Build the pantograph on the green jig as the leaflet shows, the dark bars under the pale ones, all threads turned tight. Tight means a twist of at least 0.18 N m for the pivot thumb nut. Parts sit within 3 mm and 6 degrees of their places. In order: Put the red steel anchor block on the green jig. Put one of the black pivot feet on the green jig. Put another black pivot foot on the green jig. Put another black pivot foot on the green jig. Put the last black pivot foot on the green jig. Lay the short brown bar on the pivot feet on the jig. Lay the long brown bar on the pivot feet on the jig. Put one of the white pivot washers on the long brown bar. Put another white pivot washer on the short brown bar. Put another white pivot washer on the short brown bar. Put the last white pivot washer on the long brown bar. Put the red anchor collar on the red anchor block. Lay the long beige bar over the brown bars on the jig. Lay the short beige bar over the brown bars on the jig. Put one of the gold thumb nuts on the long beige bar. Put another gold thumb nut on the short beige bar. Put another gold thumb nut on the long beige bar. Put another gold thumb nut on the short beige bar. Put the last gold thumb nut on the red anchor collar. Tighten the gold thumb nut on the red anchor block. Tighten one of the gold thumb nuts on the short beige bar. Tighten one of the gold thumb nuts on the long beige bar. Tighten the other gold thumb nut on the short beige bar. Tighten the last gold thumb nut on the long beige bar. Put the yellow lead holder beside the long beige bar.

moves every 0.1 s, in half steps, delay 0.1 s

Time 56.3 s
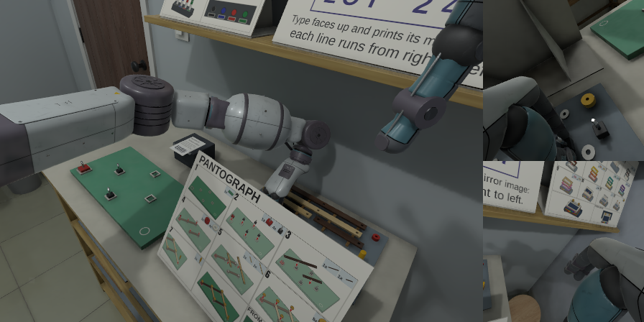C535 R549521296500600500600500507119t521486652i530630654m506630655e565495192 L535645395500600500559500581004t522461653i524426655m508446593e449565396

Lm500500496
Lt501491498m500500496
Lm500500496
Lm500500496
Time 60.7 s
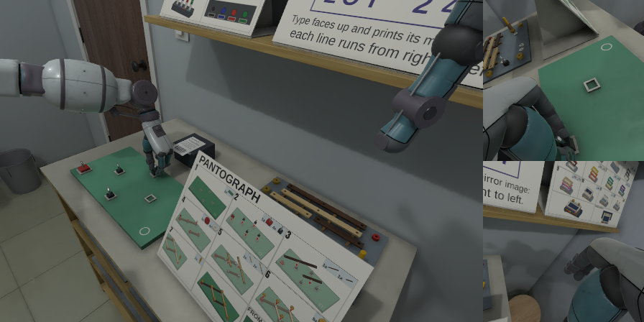C535 R549521296500600500600500507119t521486652i530630654m506630655e565495192 L435642434481598500421484559004t522459653i524425655m509444578e340552393

L498502500501500485500
L494502499501500477500
L492504500502500473500
L492504500502500481500
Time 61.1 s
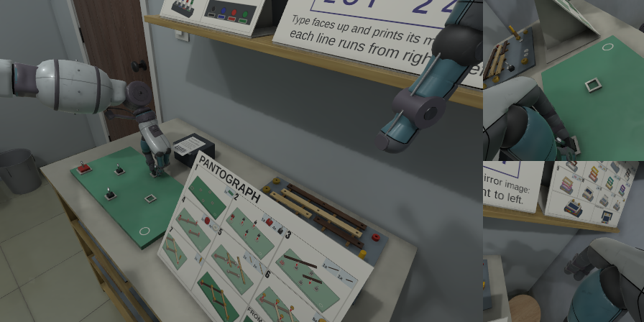C535 R549521296500600500600500507119t521486652i530630654m506630655e565495192 L435642434492600501419493559004t522460653i524426655m509444578e337551391

L496506499
L500504500500500498500
hold
hold
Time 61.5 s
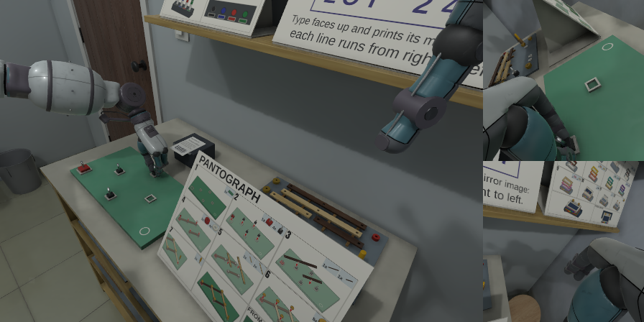C535 R549521296500600500600500507119t521486652i530630654m506630655e565495192 L435643434498600501419497559004t522460653i524426655m509444578e334550390

hold
L498500500
L500496500
L500492500
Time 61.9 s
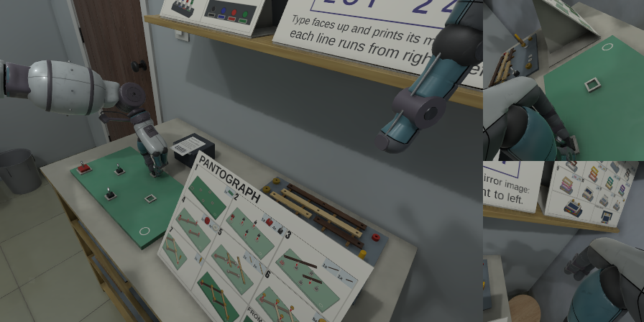C535 R549521296500600500600500507119t521486652i530630654m506630655e565495192 L435642434498600501419498559004t522460653i524426655m509444578e334550389

L500490500
L500486500
L499484502500496500500
L496484507500486498500
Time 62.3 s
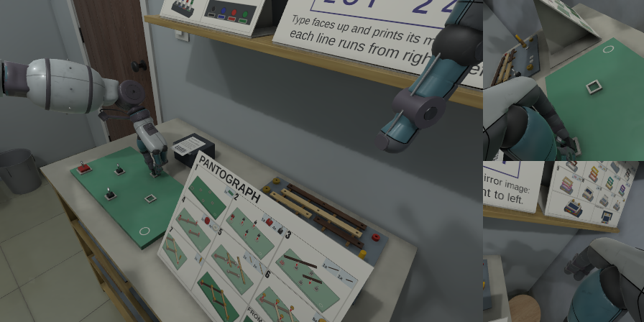C535 R549521296500600500600500507119t521486652i530630654m506630655e565495192 L435640434498600501419498558004t522460653i524426655m509444578e333550389

L492486510501476496500
L494492508501480496500
hold
L500500500500498498500
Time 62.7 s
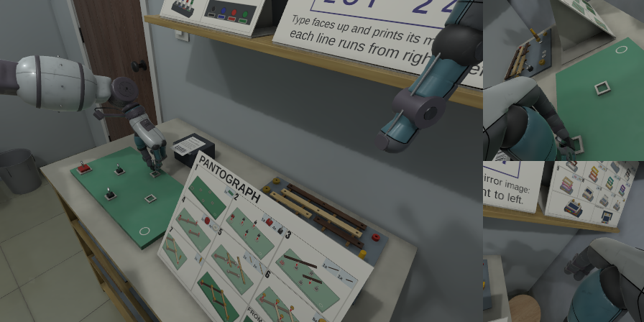C535 R549521296500600500600500507119t521486652i530630654m506630655e565495192 L434638436500600501412499548004t522460653i524426655m509444578e329548387

L502502500
hold
hold
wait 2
L498500500
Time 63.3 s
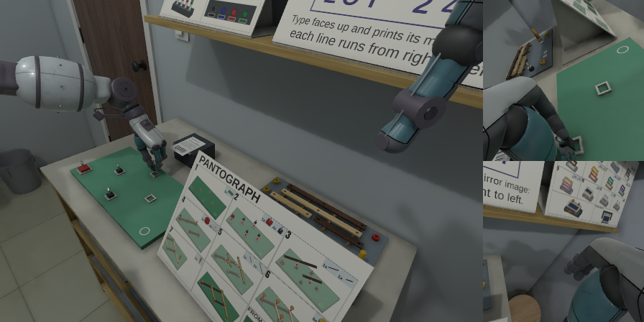C535 R549521296500600500600500507119t521486652i530630654m506630655e565495192 L434638436500600501412500547004t522460653i524426655m509444578e329548386

hold
hold
hold
L503504497500508508500
L507508494498516519500
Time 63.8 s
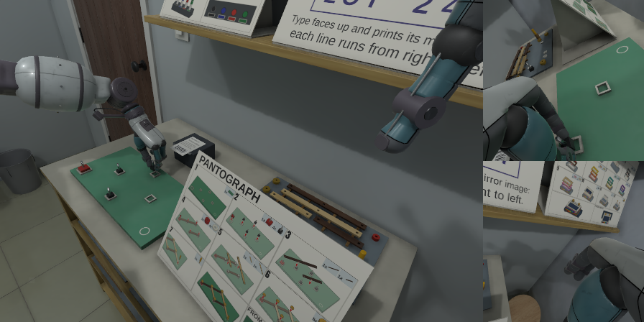C535 R549521296500600500600500507119t521486652i530630654m506630655e565495192 L434638436500600501412500547004t522460653i524426655m509444578e329548386

L510512491497522523500
L509512494497520523500
L507512496498512519500
L504510499499504513500
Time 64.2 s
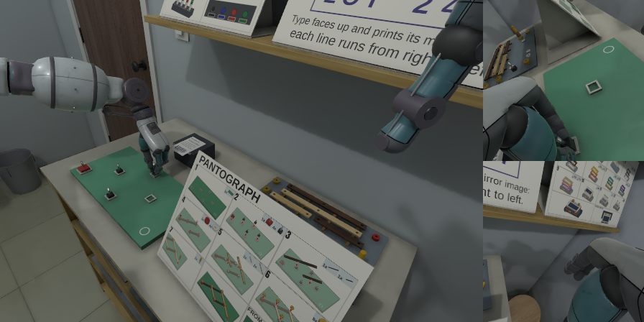C535 R549521296500600499600500507119t521486652i530630654m506630655e565495192 L434640434487599501419489558004t522460653i524426655m509444578e336550391

L502506500
L502504500500500502500
L504504499
L508502500
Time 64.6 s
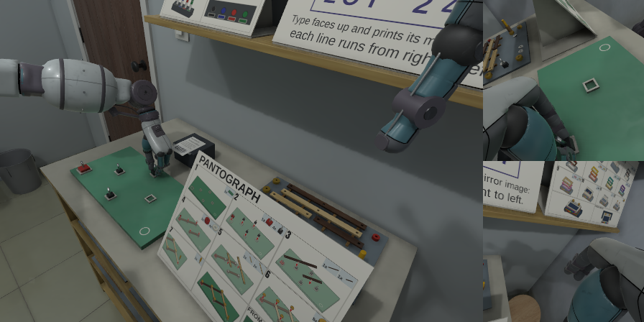C535 R549521296500600500600500507119t521486652i530630654m506630655e565495192 L435642434482598500421485560004t522460653i524426655m509444578e340552393

L506502501500500492500
L500502500500500484500
L492502500501500477500
L491504498502500475500
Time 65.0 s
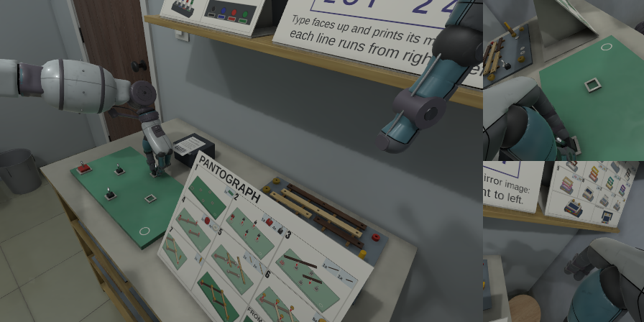C535 R549521296500600499600500507119t521486652i530630654m506630655e565495192 L436642434486599501421489560004t523460653i524427655m509444578e338551392

L491504498502500481500
L496504499
L498504500
hold
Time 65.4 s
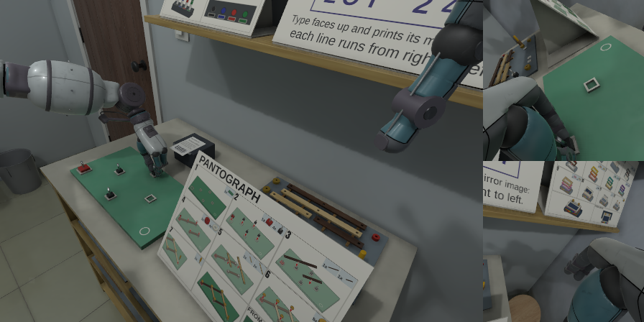C535 R549521296500600500600500507119t521486652i530630654m506630655e565495192 L435643434499600502420498560004t522460653i524426655m509444578e334550389

hold
hold
Lt500495499i501504499
Lt500501500i500501500
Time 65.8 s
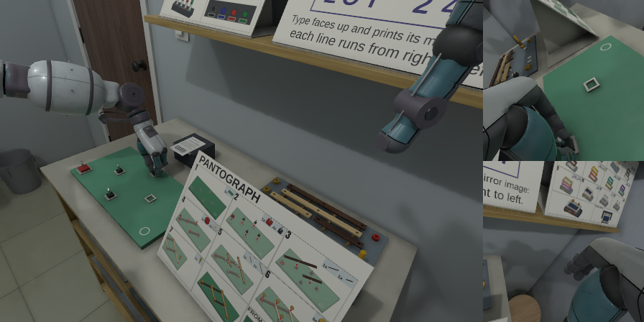C535 R549521296500600500600500507119t521486652i530630654m506630655e565495192 L435643434499600502420498560004t522460653i524426655m509444578e334550389

Li500499500
Lt500501500
Li500499500
Lt501501500i500498500
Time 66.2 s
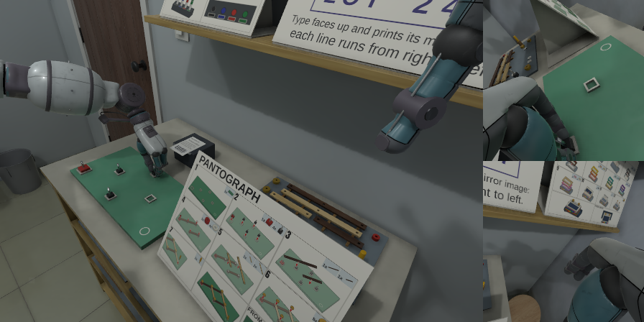C535 R549521296500600500600500507119t521486652i530630654m506630655e565495192 L435643434499600502420498560007t522462653i524425655m509444578e334550389

Lt500505500i499494500m500500501
Lt500509500i499489500m500500502
Li498489500m500502509
Lt500502500m500504508
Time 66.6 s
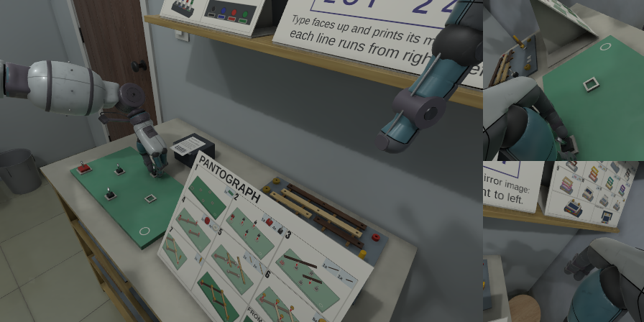C535 R549521296500600500600500507119t521486652i530630654m506630655e565495192 L435643434499600502420498560016t522468653i523418655m509444580e334550389

Lm500501508
Lt500498500m500499505
L502492500i500499500m500498505
L502474500t499499500m500500503
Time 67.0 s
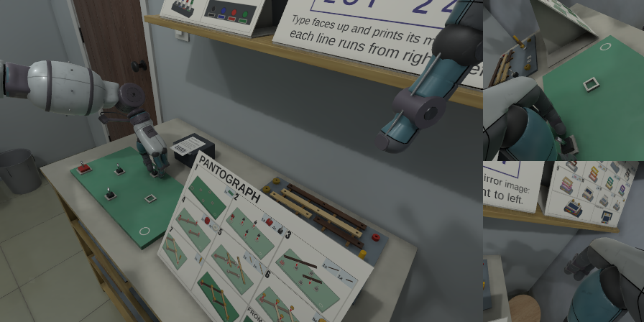C535 R549521296500600500600500507119t521486652i530630654m506630655e565495192 L435643434499600502420498560018t522469653i522413655m509446590e334550389

L508454498i500502500m500500502
L517438494i500503500
L536440486500502500500i500503500
L556458477498504500500i500502500
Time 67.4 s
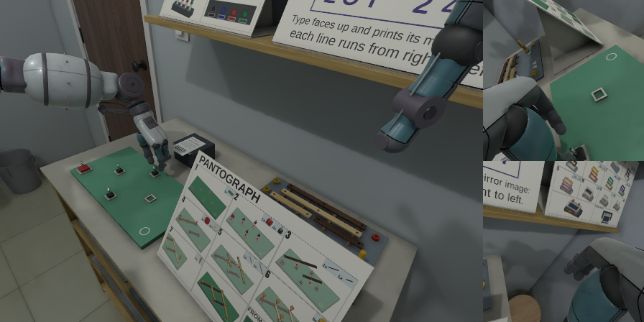C535 R549521296500600499600500507119t521486652i530630654m506630655e565495192 L437633433499600502420498560017t521468653i522414655m509446592e332549389

L579482469498504500500
L601502464500504500500
L615516463500506500500e571516541
L619520464500508498500e584514542
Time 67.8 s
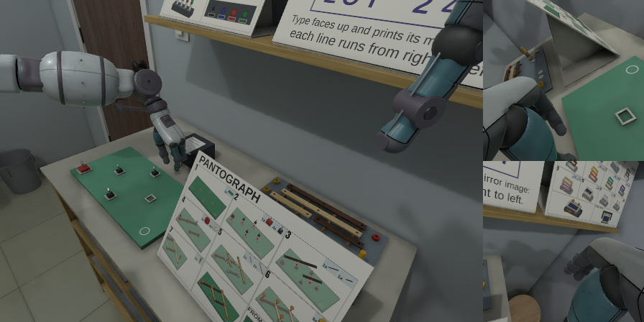C535 R549521296500600499600500507119t521486652i530630654m506630655e565495192 L454630427499600501422498562017t521468653i523416655m509446592e340551393

L621516466500508498500
L619516464500508498500
L621512466500508498500
L620510470500508498500
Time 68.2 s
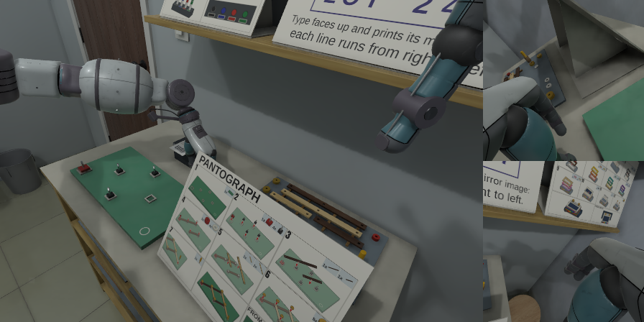C535 R549521296500600499600500507119t521486652i530630654m506630655e565495192 L479633419499600501426499567017t521468653i523416655m509446592e358554401

L620506468500506498500
L620504468500506498500e607510520
L617500465501506498500e604506515
L609498467501506498500e599506510
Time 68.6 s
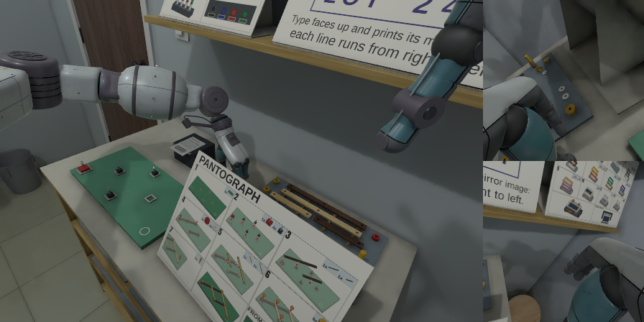C535 R549521296500600499600500507119t521486652i530630654m506630655e565495192 L504634413500600500429500571017t521468653i523416655m509446592e380558407

L589498469e583508505
L565498479500502498500e556504502
L538496487500502498500
hold
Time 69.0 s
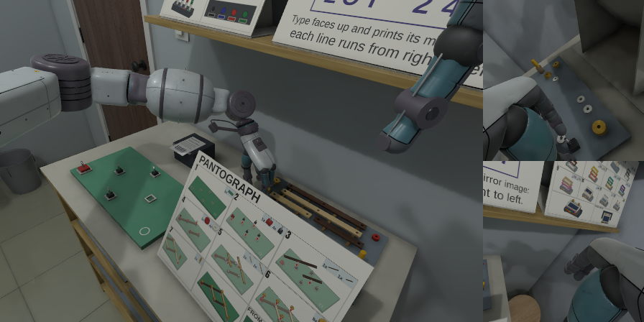C535 R549521296500600499600500507119t521486652i530630654m506630655e565495192 L521634407500600500431500572017t521468653i523416655m509446592e398559408

hold
hold
hold
L505512495
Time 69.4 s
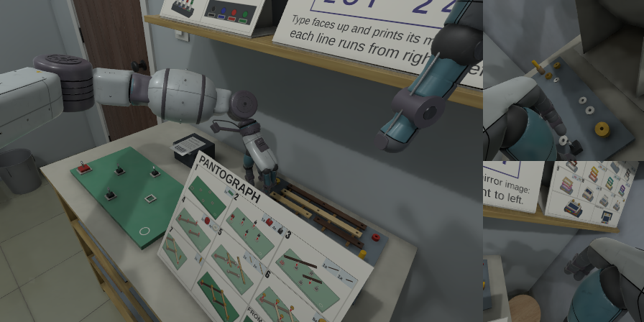C535 R549521296500600500600500507119t521486652i530630654m506630655e565495192 L522634407500600500431500573017t521468653i523416655m509446592e399559408

L508524490
L510534490
L506536492
L503536495
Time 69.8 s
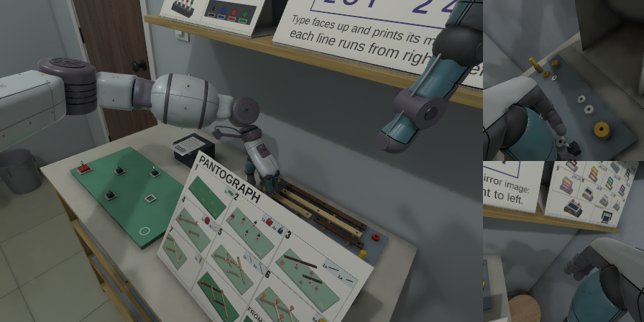C535 R549521296500600500600500507119t521486652i530630654m506630655e565495192 L524639405500600500431500573017t521468653i523416655m509446592e401561408

L500530498502500500500
L500522500
L500514500
hold
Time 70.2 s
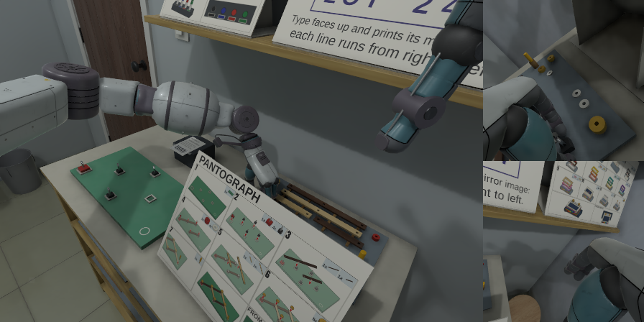C535 R549521296500600500600500507119t521486652i530630654m506630655e565495192 L524644405500600500431500573017t521468653i523416655m509446592e402564407

L500502500
L500502500
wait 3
Lt500496500i500503500
Lt500495500i500505500
Lt500495500i501505500
Lt500495500i501506500
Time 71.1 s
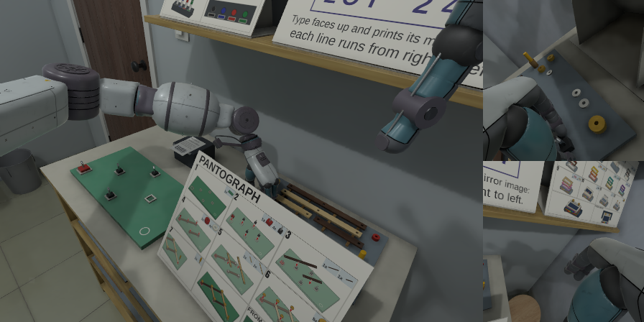C535 R549521296500600500600500507119t521486652i530630654m506630655e565495192 L524645405501600500431500573013t521465653i523417655m509446592e402564407

Lt500495500i501506500
Lt500495500i501506500
Lt500495500i501506500
Lt500498499i500504499
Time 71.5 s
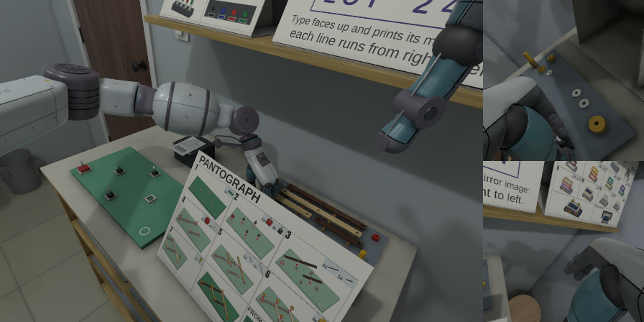C535 R549521296500600500600500507119t521486652i530630654m506630655e565495192 L524645405501600500431500573005t521459654i524423655m509446593e402564407

Lt501495498i501507498m500500498
Lt501491497i501510497m500501496
hold
Lt501490498i502510497m500500496
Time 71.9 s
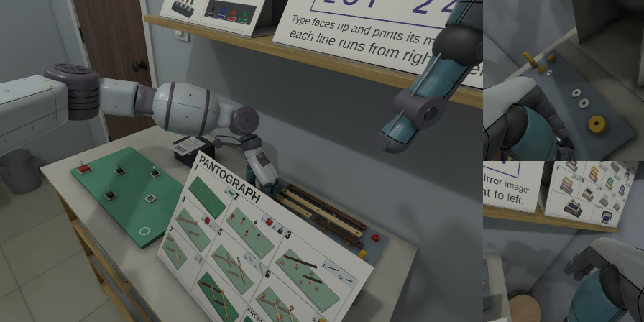C535 R549521296500600500600500507119t521486652i530630654m506630655e565495192 L524645405501600500431500573003t521459653i524424655m509446591e402564407

Lm500500496
Lm500500496
Li501510497m500500496
L498494500
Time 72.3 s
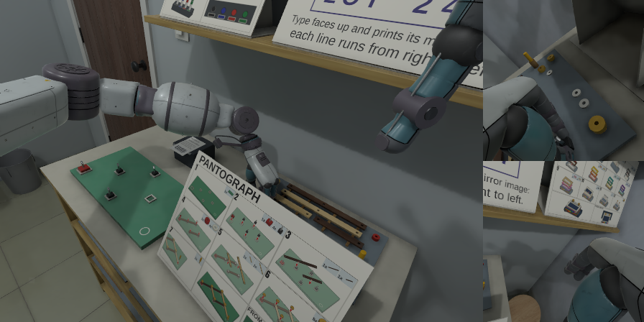C535 R549521296500600500600500507119t521486652i530630654m506630655e565495192 L524645405501600500431500573002t521458653i524425655m509446585e402564407

L498480500t502490497m500500496
L486470501e486480503
L466470502
L435480505500498500500m500499498
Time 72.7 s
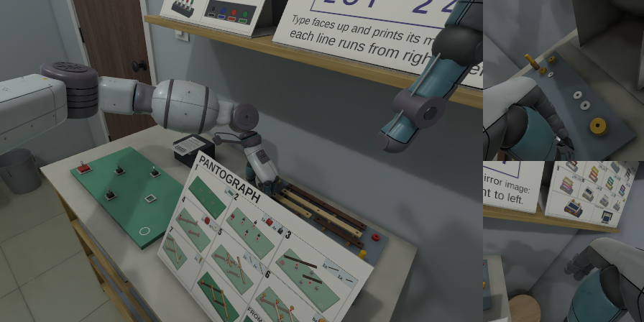C535 R549521296500600499600500507119t521486652i530630654m506630655e565495192 L523642405500600500431500573002t521458653i524425655m509446581e400562408

L407490505
L386496506498498500500
L376496506498496500500e386484485
L374494504498496500500e380476478
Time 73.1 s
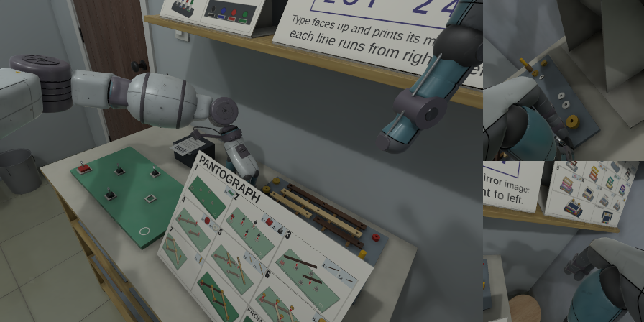C535 R549521296500600500600500507119t521486652i530630654m506630655e565495192 L506639406501600501431500572002t521458653i524425655m509445579e383560407

L373490503498496500500
L375488500498496500500
L374490498498496500500
L374492498498496500500
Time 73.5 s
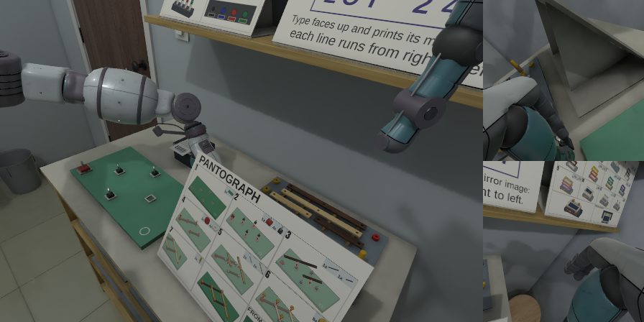C535 R549521296500600500600500507119t521486652i530630654m506630655e565495192 L480637406501600501428500570002t521458653i524425655m509445579e358555401

L372496497
L378500495497498503500
L386504494497496503500
L406508493
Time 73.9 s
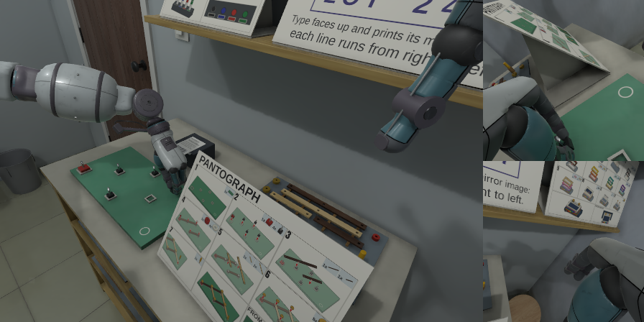C535 R549521296500600500600500507119t521486652i530630654m506630655e565495192 L454636406501600500427501568002t521458653i524425655m509445579e336550391

L431510495e451490466
L460508497e473500482
L484504500
hold
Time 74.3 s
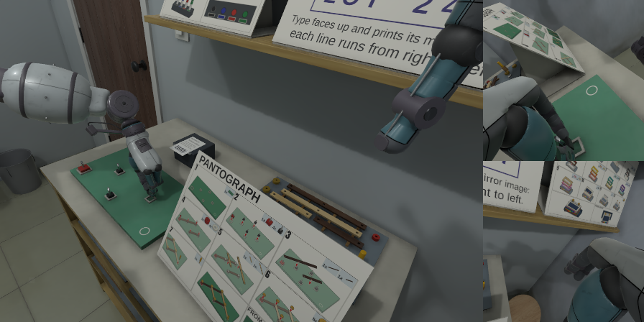C535 R549521296500600500600500507119t521486652i530630654m506630655e565496192 L438638404501600499426501567002t521458653i524425655m509445579e325548383

hold
hold
hold
L503510495499500515500
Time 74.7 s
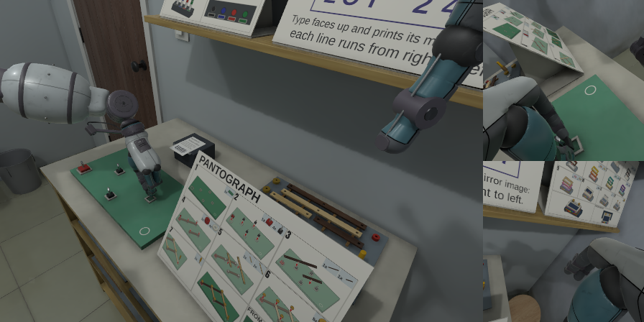C535 R549521296500600499600500507119t521486652i530630654m506630655e565495192 L438638405500600499426501567002t521458653i524425655m509445579e325548383

L506518490498500527500
L508518492498500525500
L505512497500500516500
L502506500
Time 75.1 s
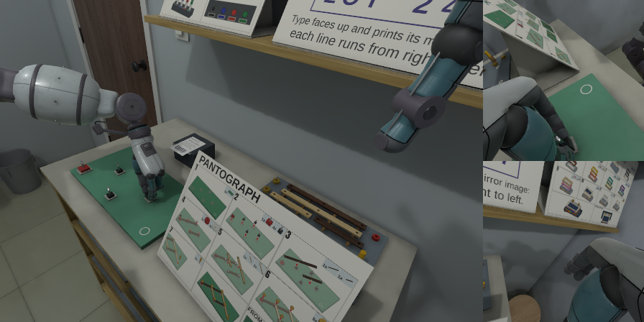C535 R549521296500600500600500507119t521486652i530630654m506630655e565495192 L438640403487599498426492567002t521458653i524425655m509445579e330549387

L502504500
L504502499
L508502500
L504502501500500492500
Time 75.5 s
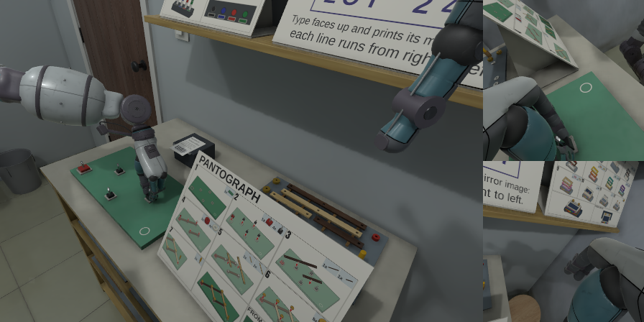C535 R549521296500600500600500507119t521486652i530630654m506630655e565495192 L439641403484599498426490567002t521458653i524425655m509445579e332550388

L500504500500500484500
L492504500501500477500
L489504498502500475500
L492504500502500481500
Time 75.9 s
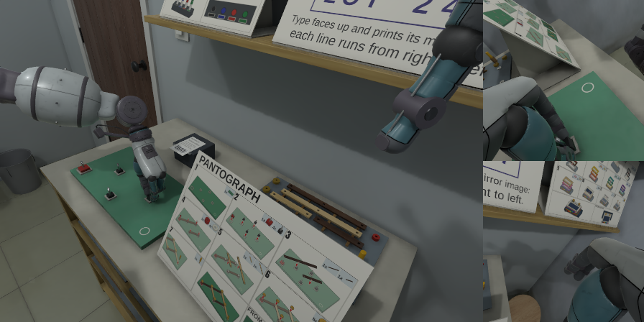C535 R549521296500600499600500507119t521486652i530630654m506630655e565495192 L439642403491600498426495567003t521459653i524426655m509445579e329549386

L494504499
hold
L500502500
hold
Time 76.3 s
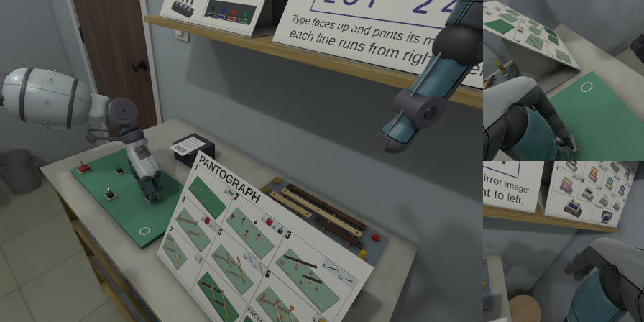C535 R549521296500600500600500507119t521486652i530630654m506630655e565495192 L438642403502600499426502567003t521459653i524425655m509445579e325548384

hold
Lt502492498i501507498m500499500
Lt501497499i501502499
Lt500501500i500499500m500501500
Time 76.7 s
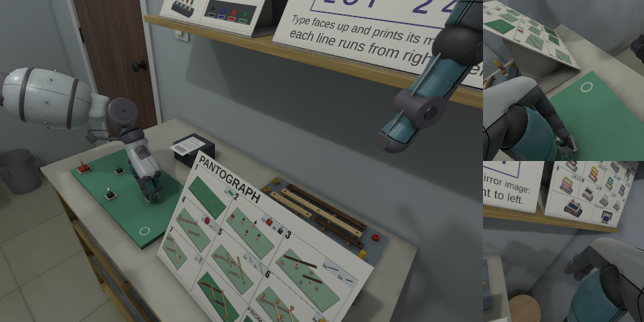C535 R549521296500600500600500507119t521486652i530630654m506630655e565495192 L438642403502600499426502567003t521459653i524425655m509445579e325548384

Lm500501500
Lt500501500
Lt500501500i500499500
Lt500503500i499497500
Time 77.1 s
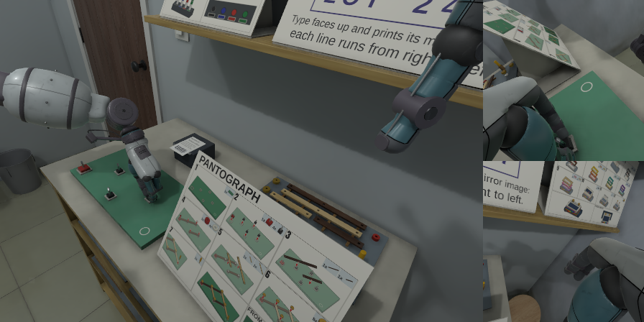C535 R549521296500600500600500507119t521486652i530630654m506630655e565495192 L438642403502600499426502567006t521461653i524424655m509445579e325548384

Lt501507500i499492500m500500502
Li499490500m500500505
Lt500504500i499494500
Lt500501500i500499500m500501509
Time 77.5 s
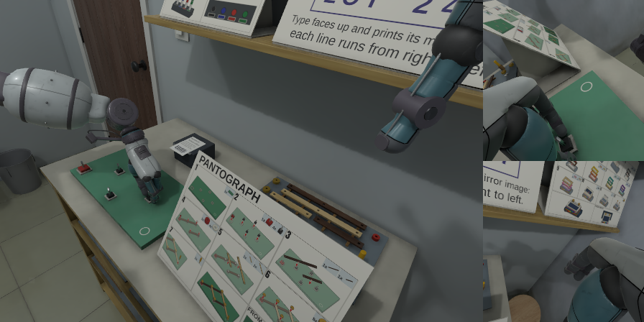C535 R549521296500600500600500507119t521486652i530630654m506630655e565495192 L438643403502600499426502567016t522467654i523415655m509446582e325548384

Li500502500m500500508
L500498500m500500503
L502482501500498500500m500500503
L510464506500494500500m500500503
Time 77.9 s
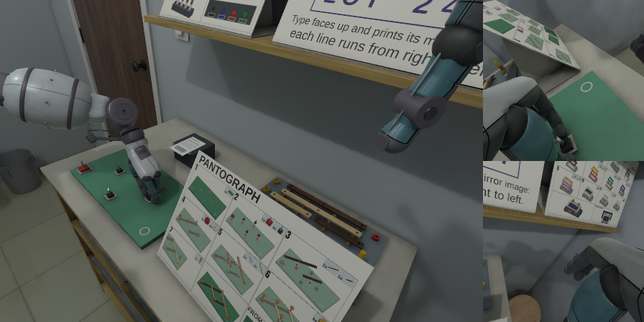C535 R549521296500600500600500507119t521486652i530630654m506630655e565495192 L438642403502600499426502567016t522468654i523416655m509446590e325548384

L531446519500480500500
L555438533500462500500
L575438542500448500500
L590446545500442500500
